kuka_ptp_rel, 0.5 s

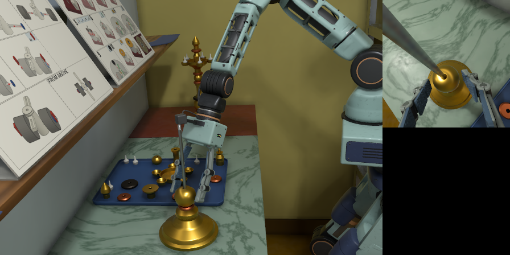R joints 10 46 51 115 -58 15 9, 459 360 121, 18 48 -86, 94 -35 0, 70. Torso joints 365. Base. Camera 111 1185 630, 34 -87 -36, -94 -34 -7

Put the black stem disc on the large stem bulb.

PTP_REL {A1 10.89, A2 -2.89, A3 1.05, A4 3.83, A5 1.77, A6 -1.45, A7 -1.73}
SET_torso({t1 -1.2})
